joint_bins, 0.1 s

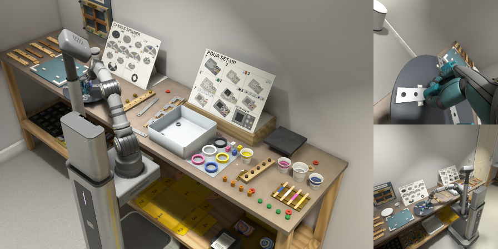R joints -69 29 -6 74 29 47 -44, 241 529 922, 0 0 -100, -7 100 0, 17, tips 12 25 104, 20 55 105, 6 55 105. Torso joints 417. Base. Camera -929 -1239 2248, 60 52 -61, 65 -76 -1

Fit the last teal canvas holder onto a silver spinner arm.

128 128 128 128 128 128 128 63 128 127 128 128 129 128 128 129 128 128 128 128 128
